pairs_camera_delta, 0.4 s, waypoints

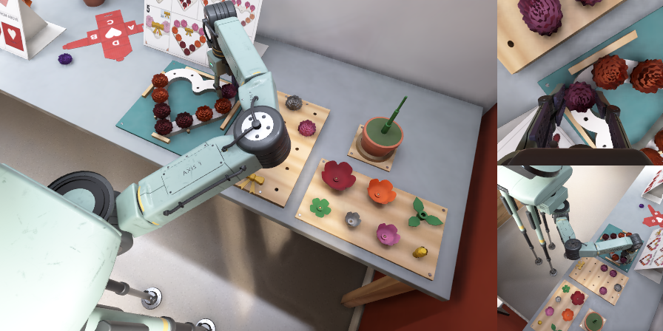R -64 -240 958, 1 48 87, -84 48 -25, 50. Base. Camera 1590, -1 -49 -87

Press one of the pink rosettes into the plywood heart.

position x=+0 y=+7 z=+12 rotation rx=+0.0 ry=-0.1 rz=+0.0 grip=-7 | base forward=+0 left=+0 turn_left=+0.0
